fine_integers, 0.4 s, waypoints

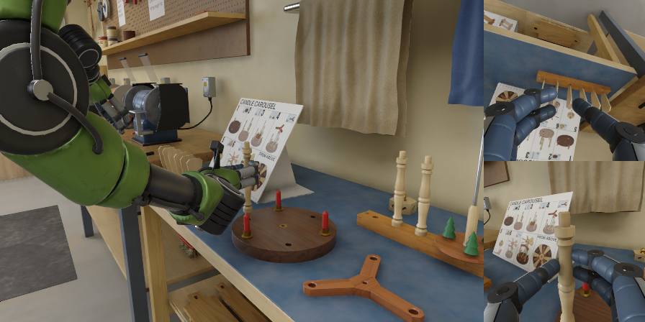R 468 -46 150, 96 27 0, 27 -96 4, 11, tips 0 -13 145, 12 16 146, -12 16 146. L 358 309 232, 50 3 -87, -1 100 3, 17, tips 0 18 146, 12 -17 146, -12 -17 146. Base. Camera -72 -590 361, 68 69 -24, 71 -70 -3
46808,-4648,15008,-20907,-3317,-20921,1143,0,-1288,14503,1151,1556,14551,-1152,1574,14626,35811,30902,23199,26,26195,428,1746,0,1779,14570,1152,-1676,14642,-1152,-1676,14642,0,0,0

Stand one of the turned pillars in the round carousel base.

46773,-4633,13937,-21025,-3594,-21004,0,0,71,13961,1151,411,14090,-1152,126,14053,35808,30902,23202,28,26197,435,1783,0,1806,14578,1152,-1712,14653,-1151,-1712,14653,4,19,3
